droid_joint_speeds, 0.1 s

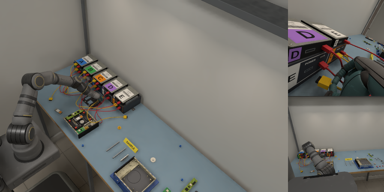R joints -44 53 -29 86 140 -43 -36, 597 75 33, 44 -3 -90, 17 -98 12, 0, tips 15 31 91, 16 42 92, 5 37 54. Torso joints 564. Base. Camera -51 -797 1203, 55 43 -72, 69 -72 10

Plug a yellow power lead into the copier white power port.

[-0.05, 0.08, -0.05, -0.05, -0.03, -0.02, 0.13, 1.00, 0.000, 0.000, 0.000, 0.000, 0.000, 0.000, 0.000, 0.000, 0.000, 0.000, 0.000, 0.000, 0.00]
